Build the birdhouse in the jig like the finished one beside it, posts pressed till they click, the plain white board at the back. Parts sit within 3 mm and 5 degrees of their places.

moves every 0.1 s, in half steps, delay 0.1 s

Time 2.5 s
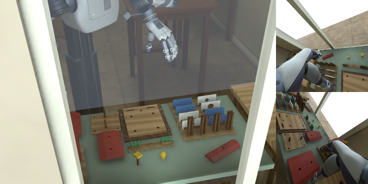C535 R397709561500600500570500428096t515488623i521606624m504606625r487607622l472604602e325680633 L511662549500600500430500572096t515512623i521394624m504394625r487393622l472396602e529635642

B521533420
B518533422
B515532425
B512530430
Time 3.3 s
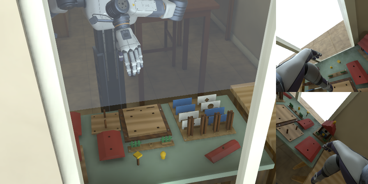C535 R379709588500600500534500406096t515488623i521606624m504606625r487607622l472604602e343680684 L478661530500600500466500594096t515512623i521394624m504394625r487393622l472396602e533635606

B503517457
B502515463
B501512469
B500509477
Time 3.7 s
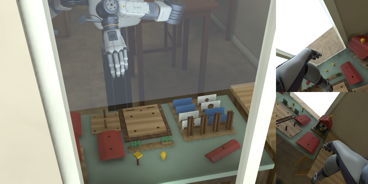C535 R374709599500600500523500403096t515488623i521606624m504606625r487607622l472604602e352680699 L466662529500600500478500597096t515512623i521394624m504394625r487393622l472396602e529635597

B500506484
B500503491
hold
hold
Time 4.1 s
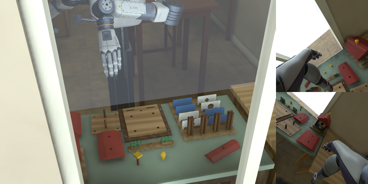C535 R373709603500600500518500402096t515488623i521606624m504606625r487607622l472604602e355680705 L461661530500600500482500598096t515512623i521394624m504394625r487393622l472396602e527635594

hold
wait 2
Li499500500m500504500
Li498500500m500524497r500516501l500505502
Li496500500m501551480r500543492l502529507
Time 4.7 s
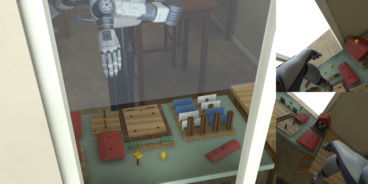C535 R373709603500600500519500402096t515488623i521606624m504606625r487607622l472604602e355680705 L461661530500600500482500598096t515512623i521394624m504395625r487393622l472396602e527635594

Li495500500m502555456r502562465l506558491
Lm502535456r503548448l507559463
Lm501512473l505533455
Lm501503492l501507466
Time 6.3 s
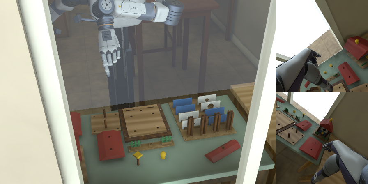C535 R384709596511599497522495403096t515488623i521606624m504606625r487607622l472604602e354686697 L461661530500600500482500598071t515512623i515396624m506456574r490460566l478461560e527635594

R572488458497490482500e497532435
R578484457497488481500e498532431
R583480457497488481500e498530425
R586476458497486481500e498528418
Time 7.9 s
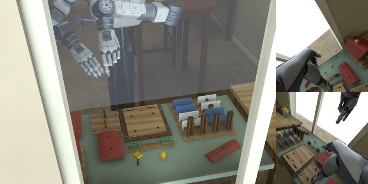C535 R444690573536593507553486416096t515488623i521606624m504606625r487607622l472604602e353689629 L461662530500600500482500598071t515512623i515396624m506456574r490460566l478461560e527635594

R522486487500498515500e493438429
R513488485500502515500e492434440
R505492483502506515500e490432447
R495494480500508516500e490430454
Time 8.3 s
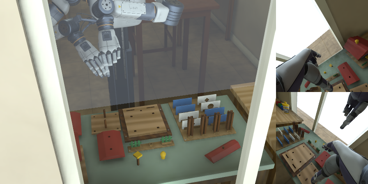C535 R449687571527596508555492417096t515488623i521606624m504606625r487607622l472604602e351678615 L461661530500600500482500598071t515512623i515396624m506456574r490460566l478461560e527635594

R489494478500510516500e488432461
R482494476500512515500e488432470
R476494475500514515500e486434477
R470494473498516514500e486436484
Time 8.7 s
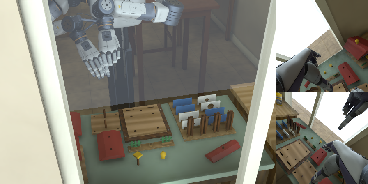C535 R447686566517598507550498413096t515488623i521606624m504606625r487607622l472604602e349664606 L461662530500600500482500598071t515512623i515396624m506456574r490460566l478461560e527635594

R468492474496516513500e489440489
R466492474497518512500e488444492
R465492476497518510500e491448495
R465492476497518510500e488454499
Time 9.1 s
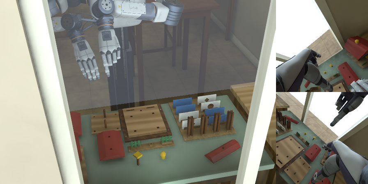C535 R440685561509600504540500408096t515488623i521606624m504606625r487607622l472604602e347652604 L461661530500600500482500598071t515512623i515396624m506456574r490460566l478461560e527635594

R465490478498516508500e491458502
R466490480498516508500e489460503
R467492483498514506500e490466506
R471492484498514506500e495472503
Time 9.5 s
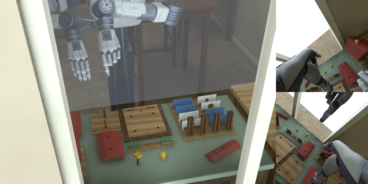C535 R433683557504600502529501404096t515488623i521606624m504606625r487607622l472604602e345644604 L461661530500600500482500598071t515512623i515396624m506456574r490460566l478461560e527635594

R477494487499512504500e493476504
R480494490499510504500e493480504
R483496493498508501500e494490507
R489496495e499494504
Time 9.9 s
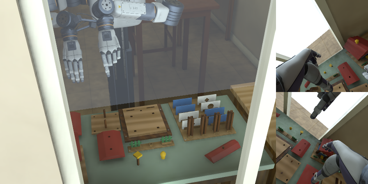C535 R428682554501600501521500402096t515488623i521606624m504606625r487607622l472604602e343639605 L461662530500600500482500598071t515512623i515396624m506456574r490460566l478461560e527635594

R495498496499502502500e500496500
Re503496497
hold
hold
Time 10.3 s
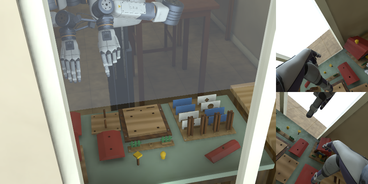C535 R427681553500600500518500402096t515488623i521606624m504606625r487607622l472604602e343638605 L461661530500600500482500598071t515512623i515396624m506456574r490460566l478461560e527634594

R500500500
hold
Rm500499500
Ri498500500m500485500r500492501l500499501
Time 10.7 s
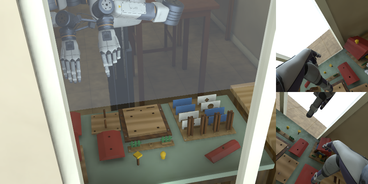C535 R427681553500600500519500402096t515488623i521606624m504606625r487607622l472604602e343638605 L461661530500600500482500598071t515512623i515396624m506456574r490460566l478461560e527635594

Ri496500500m500453485r500462496l502480507
Ri495500500m501445465r502437471l505448498
Rm502458453r502446450l507437471
Ri498500500m502482464r502473451l505458452
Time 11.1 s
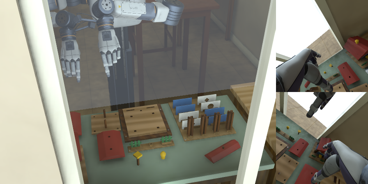C535 R427681553500600500519500402077t515488623i517605624m505554601r488553607l475566607e343638605 L461662530500600500482500598071t515512623i515396624m506456574r490460566l478461560e527635594

Rr501495472
Rm501498494l500500482
hold
R500504500m500500499r500500499l501500498e500504500 L500504500e500506500
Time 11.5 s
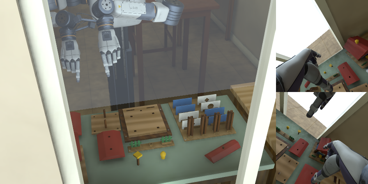C535 R427681553500600500519500402072t515488623i516605624m506543575r490540567l478538561e343638605 L461661530500600500482500598071t515512623i515396624m506456574r490460566l478461560e527635594

R500514500e500514500 L500514500e500516500
R500528500e498526499 L500528500e500530500
R500542500e498540499 L500544500e501544498
R500556500e499552502 L501556498e502554499
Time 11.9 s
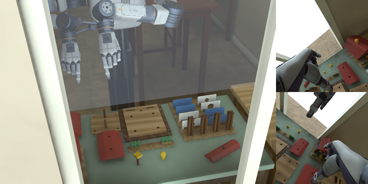C535 R427685553500600500519500402072t515488623i516605624m506544574r490540566l479538560e343640605 L461665530500600500482500598071t515512623i515396624m506456574r490460566l478461560e527637594

R500556500e499552502 L501556498e501552498
R500554500e499550502 L500552500e501550498
R500546500e499546502 L499546502e502546499
R500540500e498540499 L499540502e502540499
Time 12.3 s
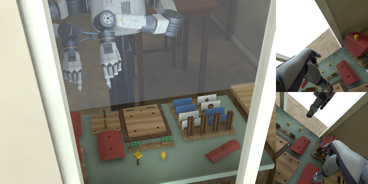C535 R427696553500600500519500402072t515488623i516605624m506544574r490540566l479538560e343650605 L461676530500600500482500598071t515512623i515396624m506456574r490460566l478461560e527647594

R500540500e500540500 L500540500e499540498
R500546500e500548500 L500546500e500546500
R500546500e498546501 L500546500e500548500
R500544500e498546501 L500544500e500546500
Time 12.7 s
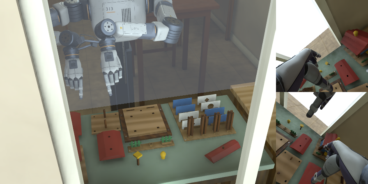C535 R427704553500600500519500402072t515488623i516605624m506544574r490540566l479538560e343659605 L461685530500600500482500598071t515512623i515396624m506456574r490460566l478461560e528656594

R500542500e500544500 L500542500e500542500
R500534500e500540500 L500534500e498536499
R500520500e499526498 L500520500e498526499
Le498512499
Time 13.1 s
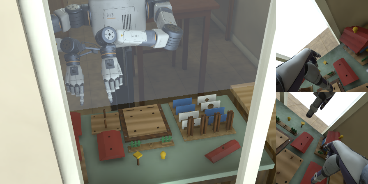C535 R427712553500600500519500402072t515488623i516605624m506544574r490540566l479538560e343667605 L461692530500600500482500598071t515512623i515396624m506456574r490460566l478461560e528664594

hold
L500498500
hold
hold
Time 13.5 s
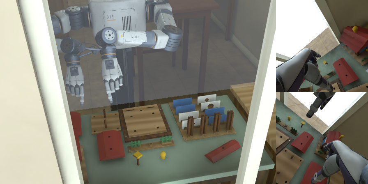C535 R427712553500600500519500402072t515488623i516605624m506544574r490540566l479538560e343668605 L461692530500600500482500598071t515512623i515396624m506456574r490460566l478461560e527666594

R514508485500498500500t500506502i500494502 L519504507
R531516471500494500500t500512501i500489501 L539508517
R550524456500488500500t500511501i500488501 L563514528
R561526444500486500500t500511500i500489500 L578518532
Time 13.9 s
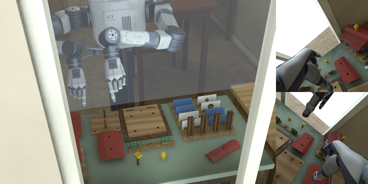C535 R430714550500600500521500402059t515496625i516596626m506544574r490540566l479538560e345669603 L466693532500600500482500598071t515512623i515396624m506456574r490460566l478461560e531667595

R573532433500484500500t500510500i500488500 L591520540e595520524
R580536427500482500500t500512500i500488500 L598520544
R583538424498480499500t500501500i500499500 L605522548
R583538424499480498500t500512499i500490499m500500499r500501498l500501498 L607522546
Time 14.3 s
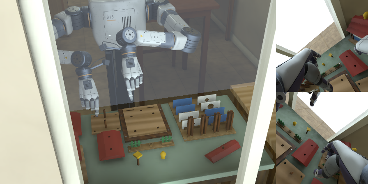C535 R444720537499600501532501405039t515509625i516582625m506544574r490540566l479538560e357673592 L484697540500600499482500598071t515512623i515396624m506456574r490460566l478461560e549671599

R583538424499482498500t500503500i500497500m500500501r500501500l500501500 L607522546
R583538424498482499500m500500501 L605520548e598516565
R583538424498480499500t500507499i500493499m500500499r500500501l501500500 L605520548e596514572
R584536422498480499500t500501500i500501500m500500499l500499500 L607522548e592508580
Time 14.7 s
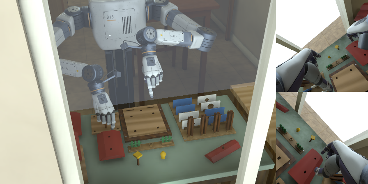C535 R461728522500600500544500410033t515513625i516579625m506544575r490541566l479539560e373677583 L504701549500600499482500598071t515512623i515396624m506456574r490460566l478461560e569676610

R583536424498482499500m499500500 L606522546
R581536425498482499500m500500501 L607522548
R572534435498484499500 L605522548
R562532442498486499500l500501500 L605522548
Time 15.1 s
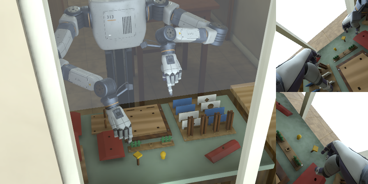C535 R477735507500600501555501417032t515515624i516579625m506544574r490540566l478538560e394681577 L525705559500600500482500598071t515512623i515396624m506456574r490460566l478461560e586678627

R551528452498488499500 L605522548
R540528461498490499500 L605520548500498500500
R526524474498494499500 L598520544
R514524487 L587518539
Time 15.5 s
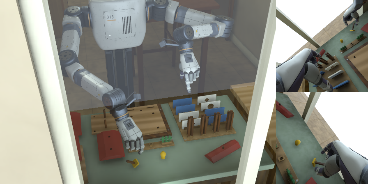C535 R487741499500600500562500421032t515514624i516579625m506544574r490540566l478539560e413683576 L546710568500600500481500598071t515512623i515396624m506456574r490460566l478461560e598678648

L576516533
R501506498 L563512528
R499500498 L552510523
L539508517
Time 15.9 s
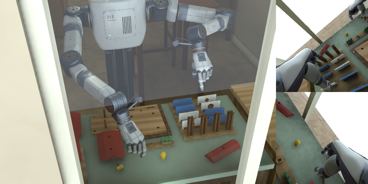C535 R488743497500600500562500422032t515514624i516579625m506544574r490540566l478539560e417685576 L560712575500600500481500598071t515512623i515396624m506456574r490460566l478461560e603675665

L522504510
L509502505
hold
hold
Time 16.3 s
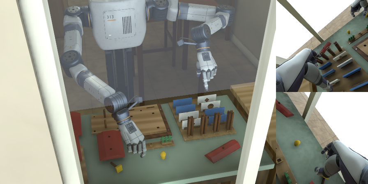C535 R488743497500600500562500422032t515514624i516579625m506544574r490540566l478539560e417685576 L564713577500600500481500598071t515512623i515396624m506456574r490460566l478461560e604673671

hold
R500480500
R500456500e490474493
R500430500e487460488
R500418500e486456492
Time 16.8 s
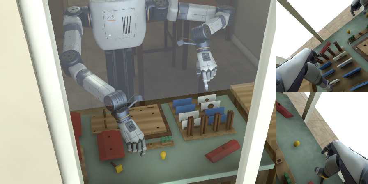C535 R488739497500600500562500422032t515514624i516579625m506544574r490540566l478539560e416683576 L564713576500600500481500598071t515512623i515396624m506456574r490460566l478461560e604673671

R500402500e488450490
R500390500
R500392500
R500402500
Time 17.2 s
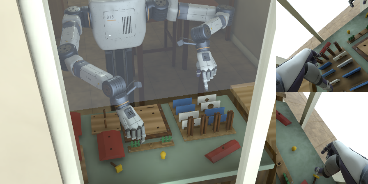C535 R488721497500600499562500421032t515514624i516579625m506544574r490540566l478539560e414673574 L564713576500600500481500598071t515512623i515396624m506456574r490460566l478461560e604673671

R500416500
R500428500
R500442500
R500456500
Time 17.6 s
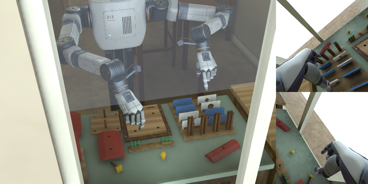C535 R488704497500600500562500422032t515514624i516579625m506544574r490540566l478539560e414665574 L564713577500600500481500598071t515512623i515396624m506456574r490460566l478461560e604673671

R500474500
hold
R501500498
hold
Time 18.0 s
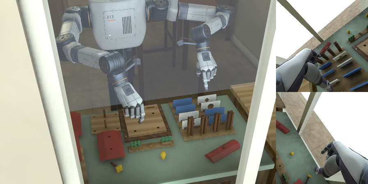C535 R487698497500600500562500422032t515514624i516579625m506544574r490540566l478539560e415662574 L564713577500600500481500598071t515512623i515396624m506456574r490460566l478461560e604673671

hold
B500500497
B500500486
B500500471
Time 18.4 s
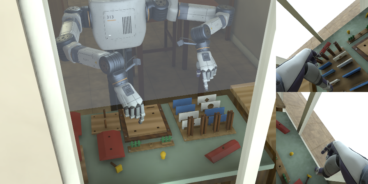C535 R487698497500600500562500421032t515514624i516579625m506544574r490540566l478539560e415662574 L564713576500600500481500598071t515512623i515396624m506456574r490460566l478461560e604673671

B500500455
B500500442
B500500433
B500500428
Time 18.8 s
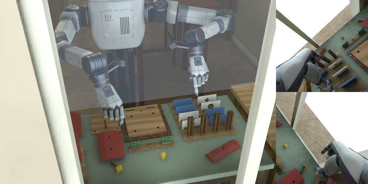C535 R465698495500600500552500415032t515514624i516579625m506544574r490540566l478539560e402662580 L551713565500600500493500600071t515512623i515396624m506456574r490460566l478461560e601673654

B500500425
B500500428
B500500434
L500500500 B500500443
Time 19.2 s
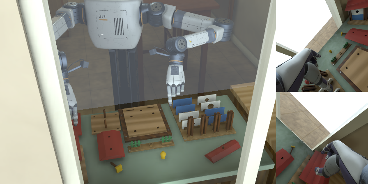C535 R424698499500600500533500406032t515514624i516579625m506544574r490540566l478539560e381662595 L522713549500600500514500599071t515512623i515396624m506456574r490460566l478461560e591673625

B500500454
R502500501500498500500 B500500469
B500500484
hold
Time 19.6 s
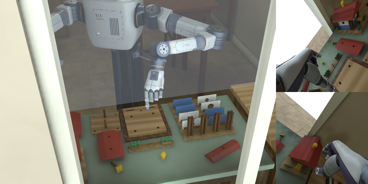C535 R398698506500600500520500402032t515514624i516579625m506544574r490540566l478539560e369662607 L502713542500600500528500596071t515512623i515396624m506456574r490460566l478461560e581673607

hold
hold
hold
hold
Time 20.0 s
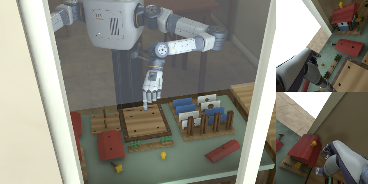C535 R397698506500600500520500402032t515514624i516579625m506544574r490540566l478539560e368663608 L502713541500600500528500596071t515512623i515396624m506456574r490460566l478461560e581673607

R510506515500506500500 L490508485500504500500t500492501i500508501
R522510533500510500500 L481520470501510502500t500488501i500512501
R535518553500516500500 L470532452503516503500t500485501i500511500
R542524566500520500500 L462538442503518505500t500487500
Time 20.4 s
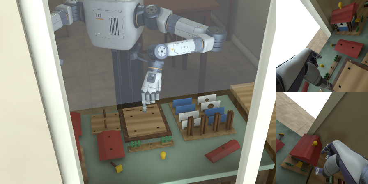C535 R399699509500600499516499401032t515514624i516579625m506544574r490540566l478539560e365663609 L500715539499600500531500595060t515505624i515404627m506456574r490460566l478461560e579675605

R551528578500524500500 L453544429503522505500t500487500i500508499
R557530586502528501500e467500520 L449548422503524505500t500487500i500512500
R560530591502530499500 L446550417503526505500t500498500i500502500
R562530592502530499500 L447552415502526507500t500489499i500511499m500500499r500499499l501500499
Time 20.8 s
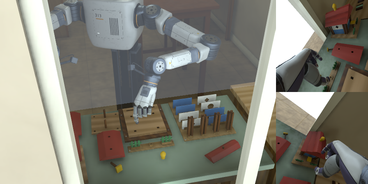C535 R408704524500600499501499400032t515514624i516579625m506544574r490540566l478539560e357665614 L491723526497600503545498590038t515489624i515416625m506456574r490460566l478461560e571681596

R558528584501526498500 L447552415500528506500t500498500i500505500m501500500r500499500l501500500
R551526577502524501500 L446552417500528506500t500497500i500505500m500500501
R544524566502522501500 L446550417501526504500t501492499i501509499m500500499l500499500
R538518556502518501500 L449548422503524505500t499500500i500499500m499500500l499500500
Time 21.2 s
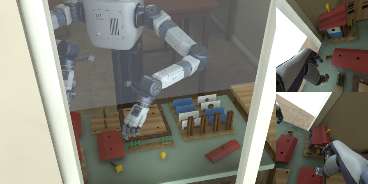C535 R419710541500600499482499402032t515514624i516579625m506544574r490540566l478539560e356667615 L481734509494600506561499580029t515484624i515423625m507456574r490459566l479461559e556688585

R531514546502514501500e515504492 L455546429503522505500t500501500r500501500l499500500
R523510536502510501500e510498493 L461542437501520504500i499495501m500500501l500501500
R513506520500506500500 L468536450499516504500l501500500e410504471
L475534462499512502500
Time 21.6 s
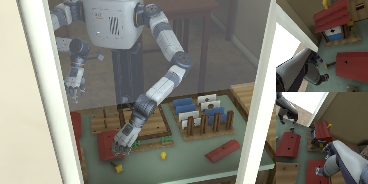C535 R425712550500600500472499404032t515514624i516579625m506544574r490540566l478539560e358668613 L472742495492599510572499569028t515483624i515423625m506457574r490460566l478461559e535691577

L484526475499508502500
R500502500 L491526487
L497516495
hold
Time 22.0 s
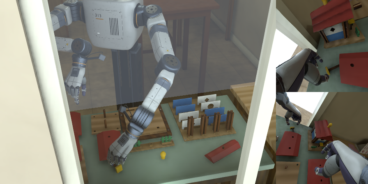C535 R426713551500600500471499404032t515514624i516579625m506544574r490540566l478539560e358667613 L468749490491599511577500564029t515483624i515423626m506457574r490460566l479461559e523692573

hold
hold
Lt500495501i505505500
Lt501495500i506506499
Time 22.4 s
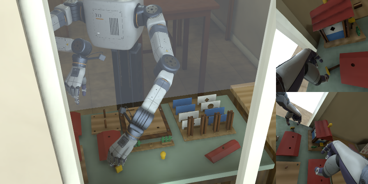C535 R426713551500600500471500404032t515514624i516579625m506544574r490540566l478539560e358667613 L468749490491599510576500565028t515483624i515423626m506457575r490460566l479461559e522692573

Li505505500
Lt500498500
hold
hold
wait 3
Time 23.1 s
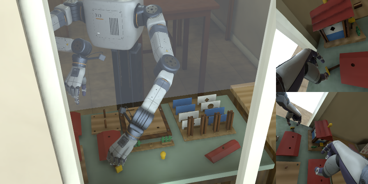C535 R426713551500600500471500404032t515514624i516579625m506544574r490540566l478539560e358667613 L468749490491599510576500565020t516478625i521428626m506456575r490460566l479461559e522692573

L503502497496490501500
L505508495494482500500
L507518498494484500500
L502526499
L500534500
